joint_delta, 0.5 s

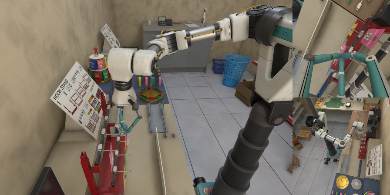R joints 73 17 -79 94 73 -97 74, 582 26 275, 1 -1 -100, 100 0 1, 0, tips 0 -7 199, 5 4 199, -4 4 199. Torso joints 523. Base. Camera 531 526 760, -5 -83 -55, -100 6 0

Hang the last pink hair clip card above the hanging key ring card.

R504488501474497506485502t500511496i487492494m512492494 B500500500
